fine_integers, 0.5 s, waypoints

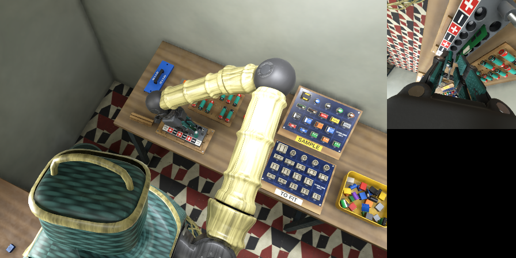R 543 17 908, 7 -50 -86, 99 14 0, 22. Base. Camera 64 -168 2269, 33 11 -94, 34 -94 1
54271,1696,90847,17702,20393,-4885,2217,0,0,0

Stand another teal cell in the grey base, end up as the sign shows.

58667,2721,90989,24663,17565,-2307,2218,-4,0,-4
